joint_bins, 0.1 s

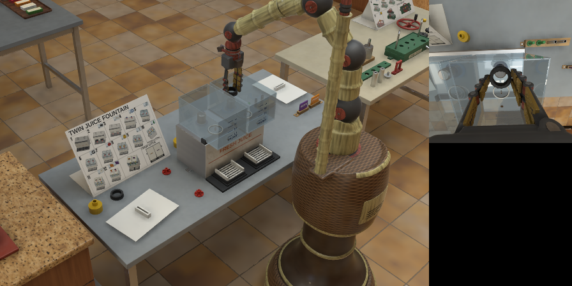R joints -14 4 28 95 0 53 -166, 543 133 298, 0 0 -100, 1 -100 0, 53. Torso joints 192. Base. Camera -990 1608 1616, 59 -53 -61, -66 -75 1

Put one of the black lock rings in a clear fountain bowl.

128 129 129 128 128 125 128 84 128 128 128 128
